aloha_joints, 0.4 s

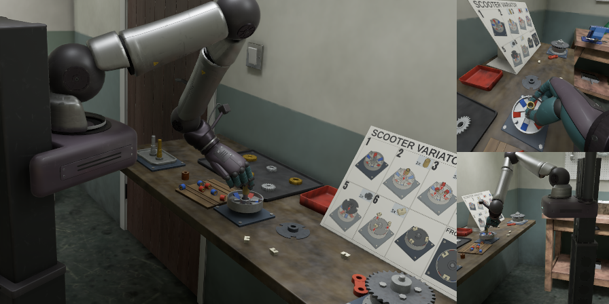R joints 36 70 39 113 62 -77 21, 499 -144 88, 51 -15 -85, -26 -97 1, 5, tips 15 34 124, 15 62 125, 6 45 63, -10 43 56, -22 42 51. Torso joints 849. Base. Camera -611 -820 624, 79 52 -33, 57 -82 7
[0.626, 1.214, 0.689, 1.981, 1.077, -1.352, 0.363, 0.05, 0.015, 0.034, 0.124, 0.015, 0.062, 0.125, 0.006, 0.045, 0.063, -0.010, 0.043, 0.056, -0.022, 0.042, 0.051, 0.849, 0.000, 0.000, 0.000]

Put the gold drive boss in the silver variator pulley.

[0.607, 1.288, 0.656, 1.940, 1.030, -1.356, 0.393, 0.00, 0.016, 0.046, 0.120, 0.018, 0.050, 0.121, 0.006, 0.045, 0.063, -0.010, 0.044, 0.055, -0.021, 0.042, 0.051, 0.848, 0.000, 0.000, 0.000]
